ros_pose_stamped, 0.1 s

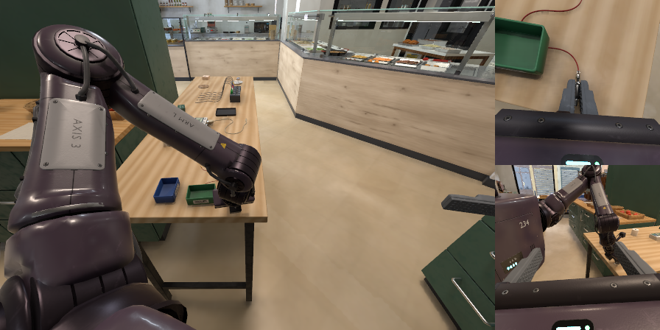R 352 -75 312, -38 92 -7, 92 38 11, 110. L 434 358 16, 36 41 -84, 75 -66 0, 7. Camera 123 52 501, 63 49 -61, 61 -79 0
right_pose: {position: {x: 0.3523, y: -0.0748, z: 0.3118}, orientation: {x: -0.375, y: -0.627, z: -0.410, w: 0.545}}
right_gripper: {position: 0.1100}
left_pose: {position: {x: 0.4338, y: 0.3580, z: 0.0164}, orientation: {x: -0.874, y: -0.393, z: -0.259, w: 0.118}}
left_gripper: {position: 0.0068}

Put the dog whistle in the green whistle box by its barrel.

right_pose: {position: {x: 0.3522, y: -0.0741, z: 0.3120}, orientation: {x: -0.375, y: -0.627, z: -0.411, w: 0.545}}
left_pose: {position: {x: 0.4468, y: 0.3759, z: 0.0354}, orientation: {x: -0.894, y: -0.348, z: -0.263, w: 0.104}}
left_gripper: {position: 0.0043}
